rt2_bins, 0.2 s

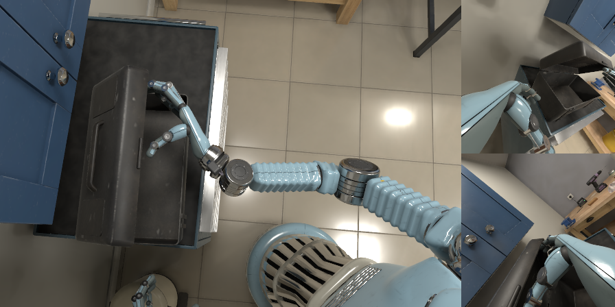R 667 102 267, 53 85 0, 85 -53 -1, 108, tips 17 9 119, 24 170 118, 7 170 118, -11 171 113, -28 166 93. L 328 320 138, 20 -87 -45, -88 -37 31, 108, tips 16 -23 126, 25 -155 127, 6 -155 127, -11 -156 122, -28 -156 103. Camera 356 117 1111, 15 -13 -98, -64 -76 0

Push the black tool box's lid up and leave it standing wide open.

0 129 146 134 120 117 143 0 128 128 128 128 128 128 128 128 128 128 128 128 128 128 128 129 127 128 128 128 128 0 128 128 128 128 128 128 128 128 128 128 128 128 128 128 128
